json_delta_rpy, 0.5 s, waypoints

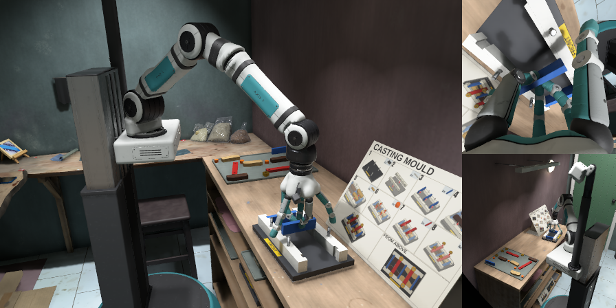R 527 -409 88, 0 0 -100, -27 96 0, 9, tips 0 -12 147, 95 -30 144, 7 11 145, -7 10 146, -89 -29 145. Base. Camera 295 -1234 584, 6 94 -33, 100 -7 -3

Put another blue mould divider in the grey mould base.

{"arm": {"position": {"x": 0.6, "y": 2.2, "z": 0.7}, "grip": 0.00, "thumb": {"thumb_x": 0.0, "thumb_y": 14.1, "thumb_z": -7.9}, "index": {"index_x": 4.7, "index_y": -1.5, "index_z": -3.3}, "middle": {"middle_x": -1.0, "middle_y": -9.0, "middle_z": -5.0}, "ring": {"ring_x": 1.0, "ring_y": -11.0, "ring_z": -6.0}, "little": {"little_x": -0.1, "little_y": -0.1, "little_z": -0.1}}, "base": {"forward": -0.2, "left": -0.2, "turn_left": 0.0}}
